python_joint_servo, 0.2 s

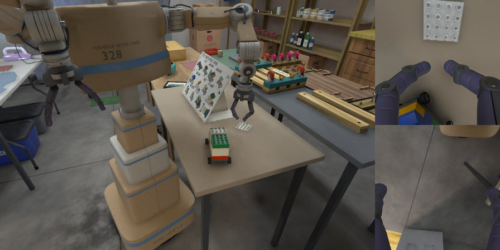R joints -42 143 58 126 -67 29 85, 319 -260 306, 0 0 -100, 0 100 0, 126, tips 0 -74 146, 0 74 147. L joints 97 50 -125 94 -59 2 -20, 380 395 83, 0 -1 -100, 89 45 -1, 16, tips 0 16 146, 0 -17 146. Torso joints 532. Base. Camera 953 -291 604, -70 46 -54, 57 82 -3
right.servo_j([-0.731, 2.504, 1.014, 2.201, -1.173, 0.505, 1.481])
right.gripper.move(0.126)
right.move_thumb(0.000, -0.074, 0.146)
right.move_index(0.000, 0.074, 0.147)
left.servo_j([1.688, 0.869, -2.180, 1.634, -1.034, 0.037, -0.345])
left.gripper.move(0.016)
left.move_thumb(0.000, 0.016, 0.146)
left.move_index(0.000, -0.017, 0.146)
torso.move(0.532)
base.move(0.000, 0.000, 0.000)

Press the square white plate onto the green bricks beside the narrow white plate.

right.servo_j([-0.731, 2.505, 1.013, 2.199, -1.173, 0.504, 1.481])
left.servo_j([1.622, 0.925, -2.227, 1.560, -0.938, 0.026, -0.559])
left.gripper.move(0.017)
left.move_thumb(0.000, 0.017, 0.146)
left.move_index(0.000, -0.016, 0.146)
